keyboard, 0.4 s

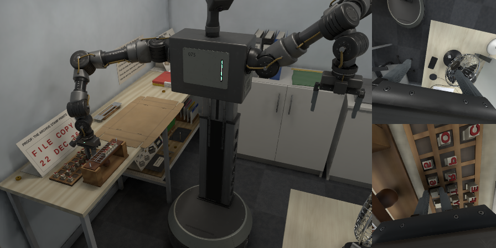R -502 945 1230, 0 100 0, -93 0 37, 25. L 464 475 845, 0 100 0, 91 0 -41, 110. Base. Camera 976, -1 52 85, 100 2 0

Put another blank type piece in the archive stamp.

R> x16
